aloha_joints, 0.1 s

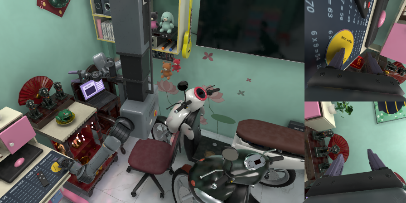R joints 127 55 -128 114 2 -37 -160, 670 -194 596, 96 28 0, 0 0 100, 70. L joints 36 38 -73 69 14 -17 -24, 667 266 42, 87 -13 -47, 46 -7 88, 60. Torso joints 477. Base. Camera -450 1018 1500, 26 -74 -62, -95 -31 -3
[0.621, 0.669, -1.281, 1.198, 0.243, -0.302, -0.410, 0.64, 2.208, 0.953, -2.229, 1.998, 0.040, -0.650, -2.797, 0.74, 0.477, 0.000, 0.000, 0.000]

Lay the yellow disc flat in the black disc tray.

[0.611, 0.674, -1.282, 1.207, 0.251, -0.305, -0.413, 0.64, 2.209, 0.955, -2.229, 2.000, 0.039, -0.651, -2.797, 0.74, 0.477, 0.000, 0.000, 0.000]
